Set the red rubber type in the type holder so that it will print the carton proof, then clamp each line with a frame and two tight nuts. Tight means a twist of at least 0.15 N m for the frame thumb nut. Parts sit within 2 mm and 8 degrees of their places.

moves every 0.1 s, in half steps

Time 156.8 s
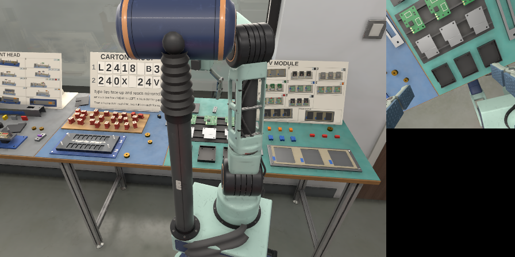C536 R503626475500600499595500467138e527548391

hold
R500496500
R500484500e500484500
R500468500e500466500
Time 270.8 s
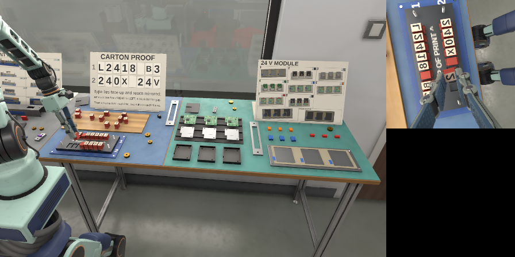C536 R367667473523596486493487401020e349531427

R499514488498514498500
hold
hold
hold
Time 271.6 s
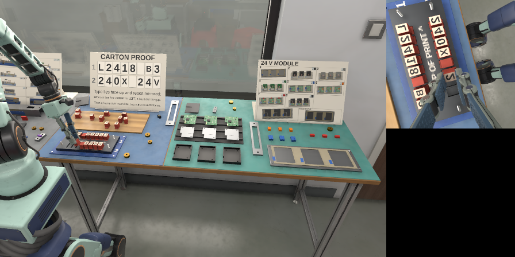C536 R367673471523596483487486402020e348534432

R500510502502502502500
R498506504
R496502504502500502500
R496502504505500507500
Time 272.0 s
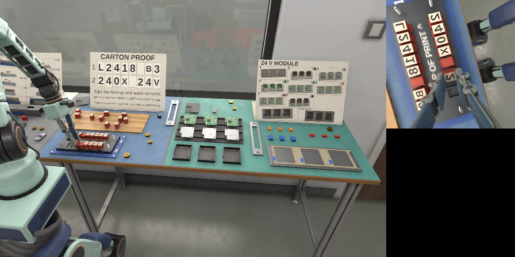C536 R367675471522596484486487402020e348535433

R500504502512500518500
R502504500519498526500
R504506496521498529500
R505506495517500524500
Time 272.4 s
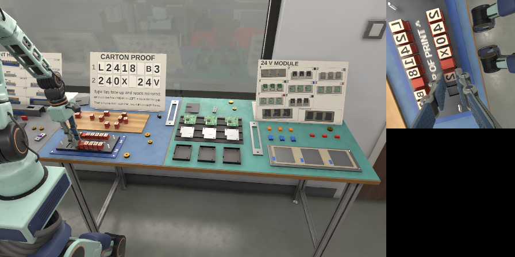C536 R368675470506600496487497401020e358530428

R502504496511500513500
hold
R500500500
hold
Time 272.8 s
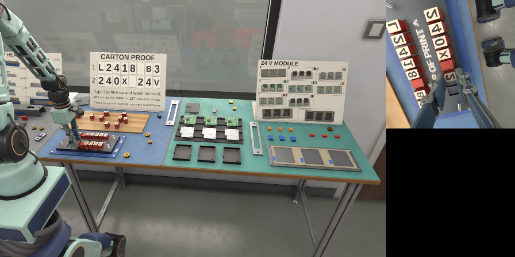C536 R368676470500600501487501401020e362529426

R500500500500500500511
R500500500500500500500
hold
hold
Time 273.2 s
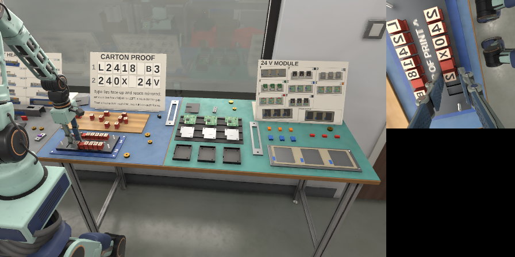C536 R368676470500600500488500401031e362529426

R500496500
R500478500
R500460502
R503460512
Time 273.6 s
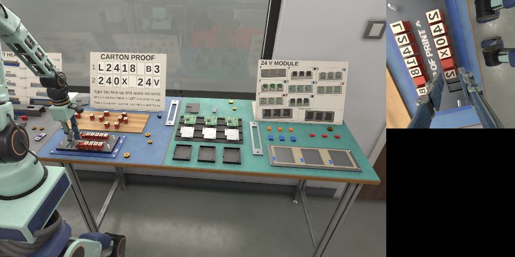C536 R368671470500600501487501401031e362527422

R507474529
R513490560
R520500587
R524506604
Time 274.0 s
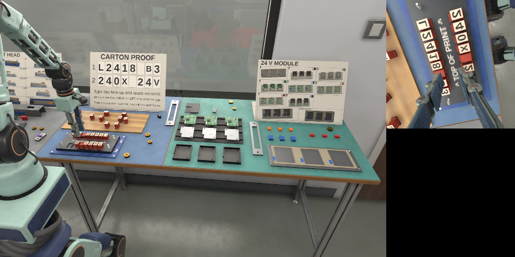C536 R371668482500600500488500401031e363529427

R526506608
R526504608
R524504607
R524504607502502500500
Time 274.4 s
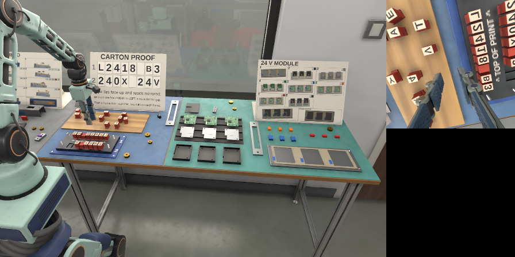C536 R377669506500600499488499401031e365539442

R523504599
R517502575
R513502548
R505500523
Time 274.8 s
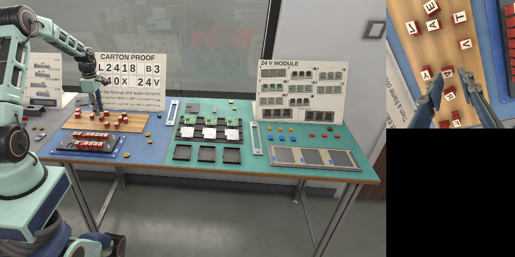C536 R381670523500600499487499401031e366549452

hold
hold
hold
R500508500
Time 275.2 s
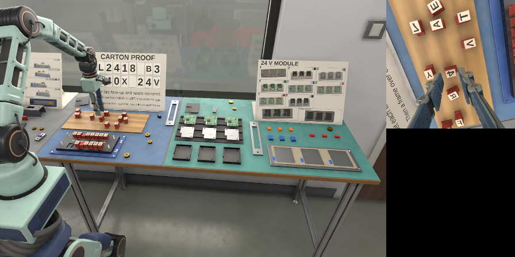C536 R381670523500600500487500401031e366549453

R500516500
R500528500
R500534500500498500500
R500530500
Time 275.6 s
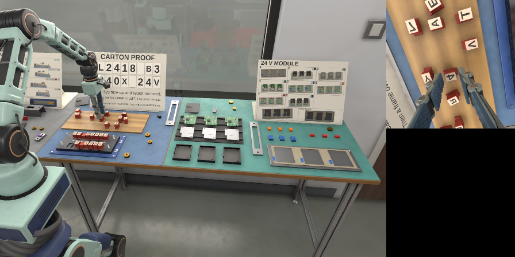C536 R381675523500600500487500401031e367551455

R500520500500500500482
hold
hold
hold
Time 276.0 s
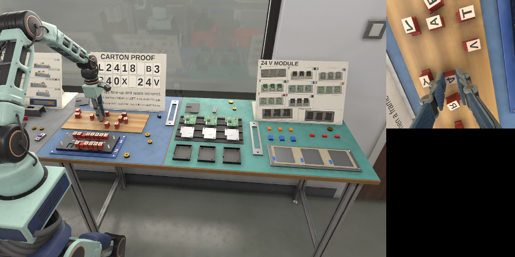C536 R381678523500600500487500401021e367553456

hold
hold
R500496500500500500490
R500478500
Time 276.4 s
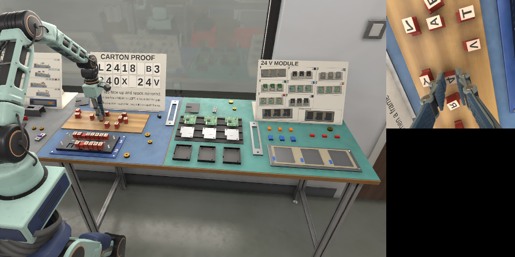C536 R381677523500600500487500401020e367552456

R500456500
R498446498500498500500
R498454496500492500500
R494474485500472502500
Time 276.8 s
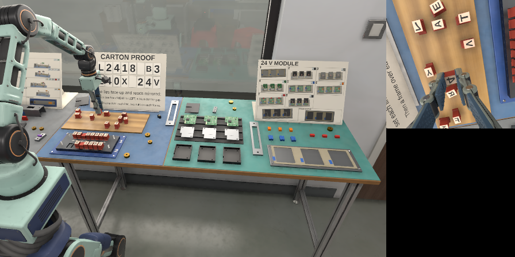C536 R380668523500600501490501401020e366548451

R491492473502452502500
R486500462502436504500
R483500456501424506500e537476472
R482500452499416508500
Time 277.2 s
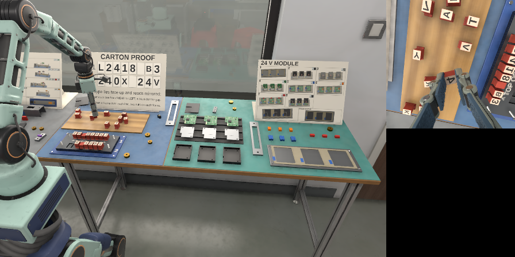C536 R377666514495600501543503410020e371542446

R482500452499416508500
R481500454497416508500
R482500452495416507500
R482500452495416507500
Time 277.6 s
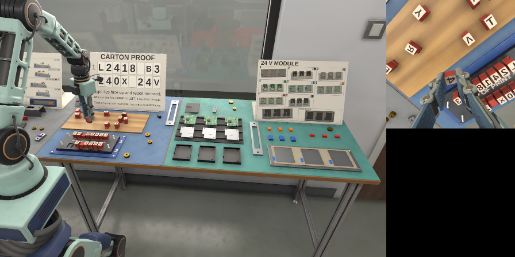C536 R373666505491600496584505446020e378539441

R482502452493418505500
R484502452494416503500
R484500452494416503500
R484498452492418503500
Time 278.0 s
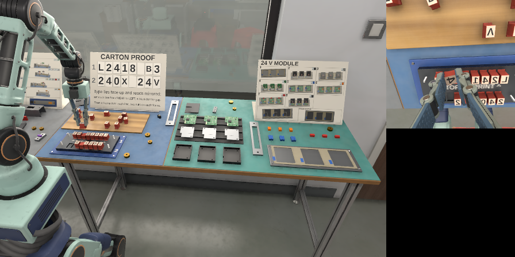C536 R369666494493599487599508507020e380538439

R483500454492418501500
R483502454492418499500
R482500452492418499500
R482500452490416497500
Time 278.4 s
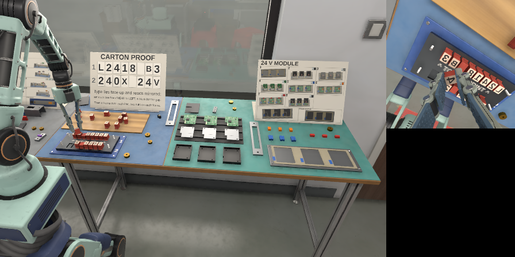C536 R366666484504598480576510564020e378536437

R483500454492418497500
R483500456493422495500
R487502458495430495500
R489510471496448496500
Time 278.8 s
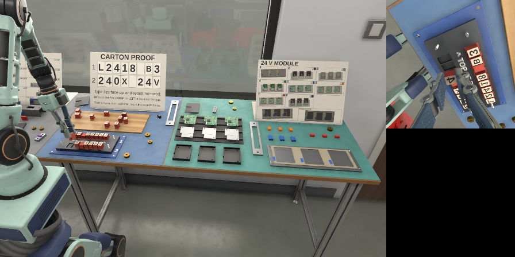C536 R362667473520596482523513596020e374533433

R494516483496468498500
R497512494498486500500
hold
hold
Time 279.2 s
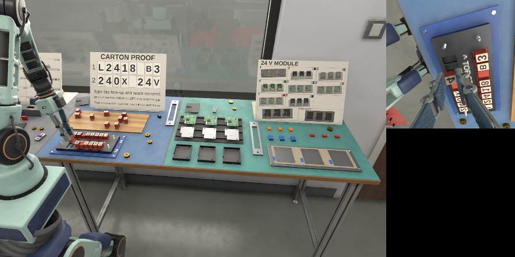C536 R361669472522596484514514598020e373534434

hold
R500514500e507508511
R502528498
R502528498
